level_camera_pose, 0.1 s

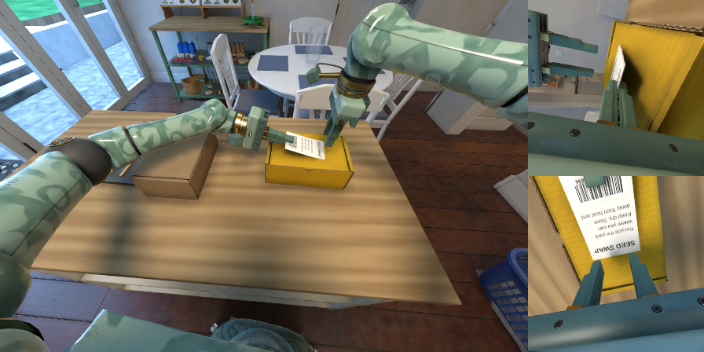R 170 292 374, -9 100 4, 15 -2 99, 34. L 69 318 389, 96 25 -15, -25 97 4, 0. Base. Camera 421, 0 77 63, 100 0 0
R543573344491600504515498599034 L517579347596525485475597504000 B500500500

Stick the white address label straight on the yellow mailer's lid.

R542573344491600504515498599035 L517580347596525485475597504000
